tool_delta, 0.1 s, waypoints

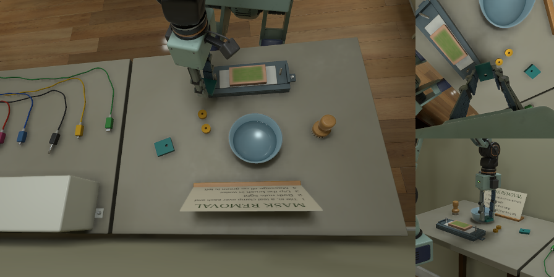R -76 499 319, -1 100 0, -31 0 -95, 39. Base. Camera 594, -13 94 32, 99 14 0

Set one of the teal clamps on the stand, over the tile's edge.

R507456500501501474493 B499500500
